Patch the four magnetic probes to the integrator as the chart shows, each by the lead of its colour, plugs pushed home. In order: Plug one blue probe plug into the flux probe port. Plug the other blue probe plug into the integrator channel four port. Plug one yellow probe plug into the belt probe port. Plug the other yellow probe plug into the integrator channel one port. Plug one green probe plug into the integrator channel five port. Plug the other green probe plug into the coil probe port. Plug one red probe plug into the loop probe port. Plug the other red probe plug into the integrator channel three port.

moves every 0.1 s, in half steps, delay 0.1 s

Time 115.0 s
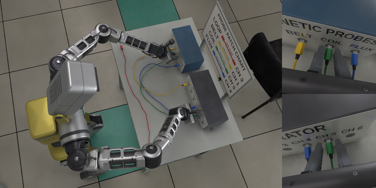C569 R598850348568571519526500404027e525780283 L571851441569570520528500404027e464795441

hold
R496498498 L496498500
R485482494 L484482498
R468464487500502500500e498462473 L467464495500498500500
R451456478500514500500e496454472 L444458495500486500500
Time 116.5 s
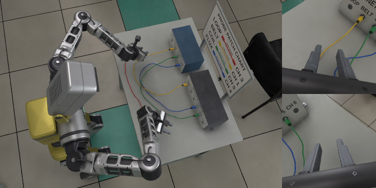C569 R552838321565572477466501406033e523765270 L517838443543572555578500438033e436789456

R430510448498534504500 L410512513497464503500
R436514450498534504500 L417516514498464504500
R440516452499536502504 L422518516499466502504
R446518457499536502500 L429518516499466502500
R454520460501534503500e502516501 L438520516497466503500
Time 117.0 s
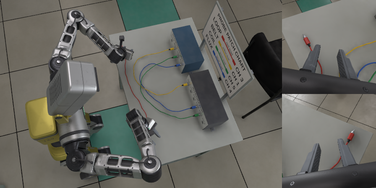C569 R537841309555573460441500420037e524768269 L496841446526573564593499463037e429790457

R465522464501532503500 L450524516497466503500
R476524469499532502500 L464524515499466502500
R488526476500526500500 L477524514499474502500
R498522484502518501500 L488522513500484500500
R501512492 L496514509500492500500
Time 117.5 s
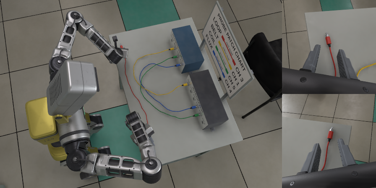C569 R530848300541574447421500439037e524774268 L485848450506574567600500491037e427792458

hold
R500502500
hold
R500500500
hold
hold
L501498498
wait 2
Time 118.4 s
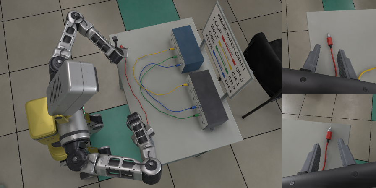C569 R530849300540574447420500440037e524775267 L485849451505574567600500493037e427792457

hold
R512514486 L502514520
R523528470 L506530537
R527540466 L506542543
R526546467 L504548543
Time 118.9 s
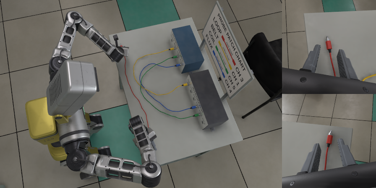C569 R533853295540574446420500440037e524776264 L486853456505574567600500493037e426793458

R521544474 L504544534
R513536484 L502536520e504500500
R507524492 L502524512e504498500
R504512495 L502512505
R501504498500500500500e499510497 L499506502
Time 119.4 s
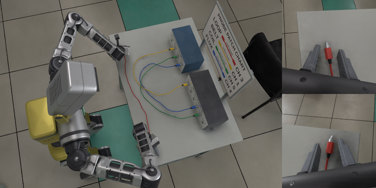C569 R538863290540574446420500440037e524781261 L487863463504574567600500493037e425794457

hold
hold
R500498500500500500463 L500498500498498499463
R500500500 L500500500
L500500500500500500500
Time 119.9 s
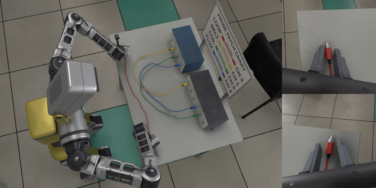C569 R538863290540574446420500441019e523782260 L487863463504575566600500494014e425794457

hold
hold
hold
R497482507 L502480494
R498458516500498500500 L506456490500502500500
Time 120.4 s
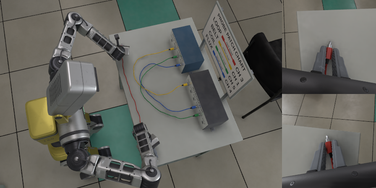C569 R537862290540574446420500441014e523782260 L487863463504575567600500494014e425794457

R505444530500486500500 L516444492500516500500
R512444546500472500500 L527444492500530500500
R522450558498466499500 L541450495500536500500
R530460568498464499500 L551460497500536500500
R538468576500464500500 L559468498500536500500
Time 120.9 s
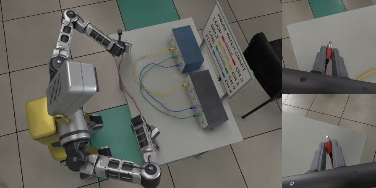C569 R542847304552574457437500423014e524773265 L496847461521575563595500468014e422790458

R542472582500464500500e502476542 L565472500501538498500
R544478587501466498500e503482546 L568476502501538498500
R547482591501466498500e502490542 L571482505500536500500
R549488591500464500500e501494539 L576488505500536500500
R553490593501464498500e501496541 L576490505501536498500
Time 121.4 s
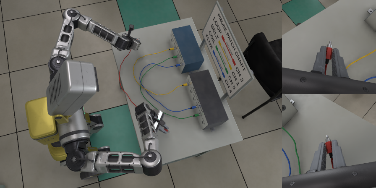C569 R554841329563574476466499406014e524769277 L515842462542575552578500437014e426788458

R554494591501464498500 L578494506501538498500
R554500591500464500500 L578500506500538500500
R556504590502464501500 L578504506498536499500
R558506586503464499500 L579506508498536499500e538498492
R556514579501464498500 L576512509500536500500e546498488
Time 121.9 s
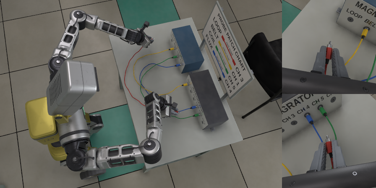C569 R569841354568574499499499400014e524772289 L537842464557575534551500414014e435788456

R555518572501466498500 L572518508500536500500
R552524558503470499500 L563524509501532498500
R547528545503476499500 L555528509501524498500
R538528528500486500500 L542528508500514500500
R528524516 L530526506
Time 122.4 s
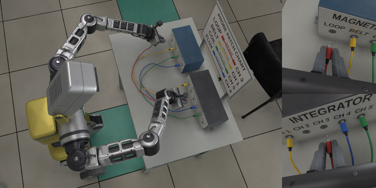C569 R582847368567573515523500403014e523779296 L553847466564574519528500404014e446791453

R515514506 L516514504
hold
hold
hold
hold
hold
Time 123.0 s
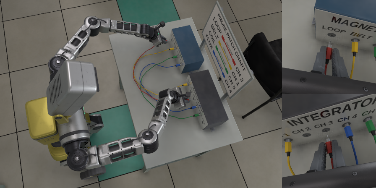C569 R584849370566573516523500403014e523783299 L556850467564575518527500404014e450793450

hold
L498502499
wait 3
R508504501501498498500 L510502502
R517508505 L520504504
R519506506 L522504505
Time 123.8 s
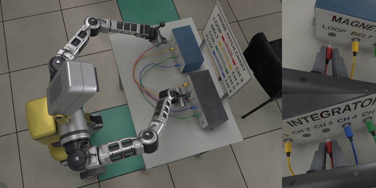C569 R586850370567573516524500403014e522784300 L557850467564575518527500404014e452793449

R519500506 L519502506
R517500507 L519500506
R519500506 L519500506
R524500505 L521500506
R527500507 L525500508
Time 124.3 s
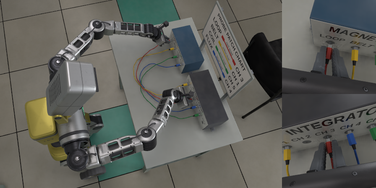C569 R590850371566573516524500403014e521787303 L561851468563575518527500404014e458795446

R526500506 L523500507
hold
R508498501 L506498502
R501498498e504486491 L497498501
R499498497 L496498500
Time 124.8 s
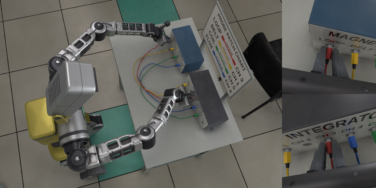C569 R591850372566573516524500403014e521786303 L562851469563575518527500404014e458794446

R501498498501500498500
hold
hold
R501498498500500500513 L497498501500500500513
hold
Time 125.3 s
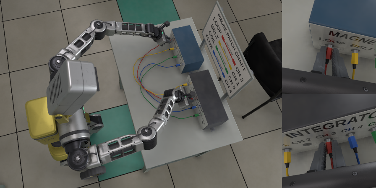C569 R591850371566573517525500403021e521786303 L562851469564575518527500404015e458794446

hold
hold
R492490499 L493490497
R478470495 L480468492
R465450490 L465448486
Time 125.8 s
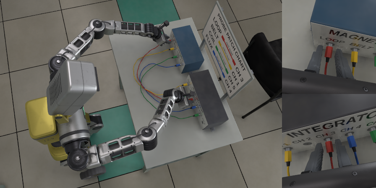C569 R589847371566573517525500403027e522783300 L560847468564575518527500404027e454792448

R456442486 L452438480501500498500
R450442486501500498518 L447434472502500496518
R446444484501498498500 L447436461500500496500
R444444484501498498519e497448464 L449440451500500496536
R444446484501498498500e493446469 L454444443502500496500
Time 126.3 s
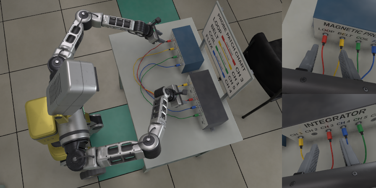C569 R575831367568571519526500403063e523769290 L546830459567572519527500404063e438785456

R446452484500498500518e493458474 L463454442501500498517
R454460486500498500500 L474464448501500498500
R470474490e497486486 L486480464e493488501
R488488497e498490495 L495492485
hold
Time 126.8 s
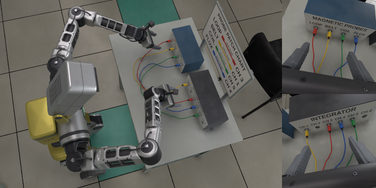C569 R564822364568570520527501404081e522762284 L540822448568570520528500404080e433782457

hold
hold
hold
hold
hold
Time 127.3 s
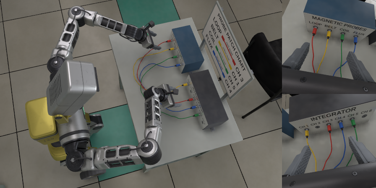C569 R565822364568571520527500404081e522761285 L540822448568571520527500404080e433782457

hold
hold
hold
hold
hold
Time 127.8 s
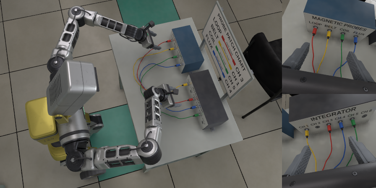C569 R565822364568571520527500404081e522761285 L540822448568571520527500404080e433782457

done
